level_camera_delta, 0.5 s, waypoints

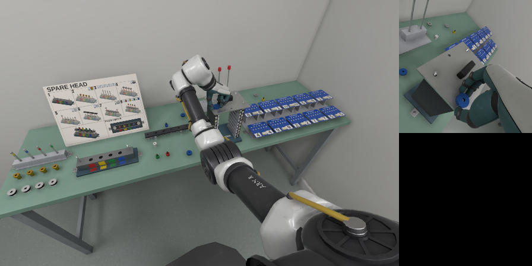R 72 470 625, 0 100 0, 83 0 55, 27, tips 16 25 125, 24 68 126, 6 67 126, -10 42 56, -22 42 51. Base. Head -28 45. Camera 713, 0 71 70, 100 0 0

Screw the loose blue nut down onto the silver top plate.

R501500499501387501507t499497500i500503500m500504499r500499508l501497507 B500500500
